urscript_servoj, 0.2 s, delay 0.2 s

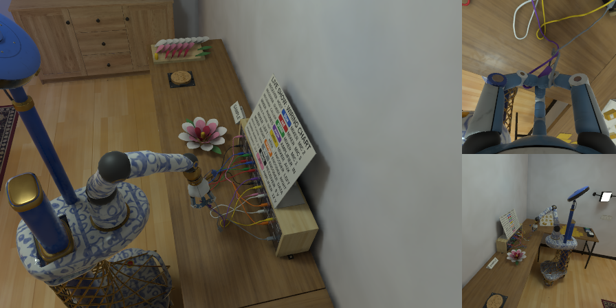R joints 84 30 76 128 123 -46 -44, 420 -161 192, 17 -18 -97, -29 -95 13, 0, tips 0 -10 133, 5 3 130, -6 6 134. Torso joints 589. Base. Camera 27 -902 1430, 38 56 -74, 86 -51 5
servoj([1.4726, 0.5193, 1.3344, 2.2425, 2.1485, -0.7980, -0.7764])
rq_move(255)
set_thumb([0.000, -0.010, 0.133])
set_index([0.005, 0.003, 0.130])
set_middle([-0.006, 0.006, 0.134])
set_torso([0.589])
set_base([0.000, 0.000, 0.0000])

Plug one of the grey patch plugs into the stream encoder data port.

servoj([1.2203, 0.5004, 1.3226, 2.1613, 2.1048, -0.8318, -0.6909])
set_thumb([0.000, 0.001, 0.126])
set_index([-0.005, -0.002, 0.123])
set_middle([0.008, -0.004, 0.121])
set_base([0.000, 0.000, -0.0001])
